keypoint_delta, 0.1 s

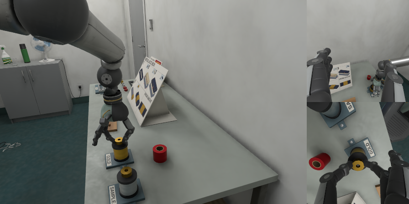R -143 386 586, 0 100 0, -99 0 12, 22, tips 0 -21 144, 23 81 144, 0 20 146, -23 86 142. L -319 -137 838, 98 15 -12, -12 -2 -99, 126, tips 0 76 145, 23 -74 147, 0 -74 147, -23 -74 147. Base. Camera 476, -2 39 92, 100 5 0

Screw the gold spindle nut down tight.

R501499504482500496517500509t500525488i500500500m500463480r500500500 L500500500500500501500500501 B500500500
